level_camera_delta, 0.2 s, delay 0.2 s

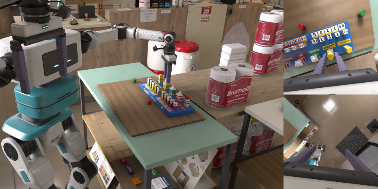R -259 330 720, 0 100 0, -49 0 -87, 128. L 175 690 1562, 0 100 0, -25 0 97, 35. Base. Camera 788, 1 45 89, 100 -3 0

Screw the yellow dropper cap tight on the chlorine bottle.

R500500500 L500500500500390501500 B500500500
